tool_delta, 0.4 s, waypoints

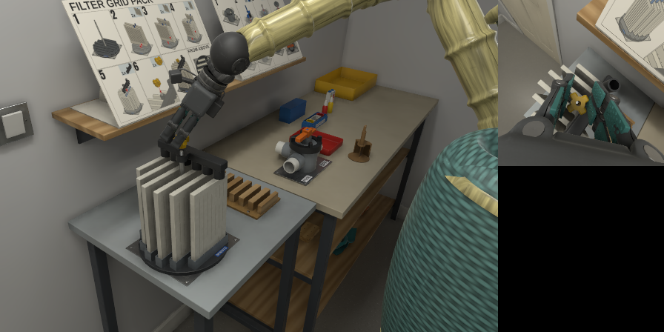R -147 399 840, -53 84 9, 17 0 99, 34. Camera 734, 3 49 87, 100 -6 0

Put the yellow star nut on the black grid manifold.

R496502509500500500496
